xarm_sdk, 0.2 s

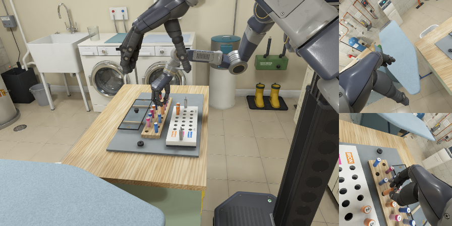R 523 -138 114, 1 0 -100, 73 68 1, 8, tips 15 35 124, 24 57 125, 7 59 125, -10 40 60, -21 39 54. L 420 362 471, 0 0 -100, -100 0 0, 96, tips 15 12 123, 21 -106 124, 4 -106 125, -13 -107 122, -28 -104 102. Base. Camera 321 816 627, 15 -85 -50, -99 -15 -5
right.set_servo_cartesian([523.0, -137.7, 113.9, 179.6, 0.1, 132.9])
right.set_gripper_position(71)
right.move_thumb(15.1, 35.2, 123.7)
right.move_index(24.0, 57.0, 125.3)
right.move_middle(6.5, 59.3, 124.7)
right.move_ring(-9.7, 39.9, 59.6)
right.move_little(-20.9, 39.4, 53.8)
left.set_servo_cartesian([420.1, 361.6, 471.3, 179.8, -0.1, -90.0])
left.set_gripper_position(850)
left.move_thumb(15.1, 12.0, 123.1)
left.move_index(21.1, -105.7, 124.2)
left.move_middle(4.0, -106.2, 125.3)
left.move_ring(-12.5, -106.9, 121.5)
left.move_little(-28.1, -104.4, 102.2)
base.move(0.0, 0.0, 0.0)

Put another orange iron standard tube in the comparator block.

right.set_servo_cartesian([491.9, -131.2, 133.5, 179.8, 0.0, 140.0])
right.set_gripper_position(0)
right.move_thumb(16.2, 44.6, 120.5)
right.move_index(22.8, 52.0, 123.4)
right.move_middle(6.3, 55.0, 123.0)
right.move_ring(-9.8, 40.4, 58.3)
right.move_little(-20.6, 39.6, 52.4)
left.set_servo_cartesian([420.0, 361.6, 471.3, 179.9, -0.1, -90.0])
base.move(0.1, 0.0, 0.0)
